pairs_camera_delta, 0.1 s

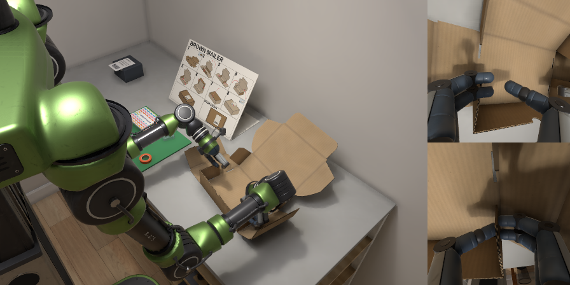R 127 257 1207, -9 77 63, 54 57 -62, 0, tips 0 -8 128, 12 6 130, -12 7 130. L 31 88 1320, 44 70 57, 52 32 -79, 15, tips 0 17 129, 12 -15 131, -12 -14 129. Base. Camera 1839, 0 -73 -68

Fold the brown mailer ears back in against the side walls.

R: position x=+0 y=+0 z=+1 rotation rx=+0.2 ry=-0.1 rz=+0.1 thumb thumb_x=+0 thumb_y=-2 thumb_z=+0 index index_x=+0 index_y=+2 index_z=+0 middle middle_x=+0 middle_y=+2 middle_z=+0 | L: position x=+0 y=+5 z=+4 rotation rx=+0.0 ry=+0.0 rz=-0.2 grip=+1 thumb thumb_x=+0 thumb_y=+0 thumb_z=+0 index index_x=+0 index_y=-1 index_z=+0 middle middle_x=+0 middle_y=-3 middle_z=+2 | base forward=+0 left=+0 turn_left=+0.0
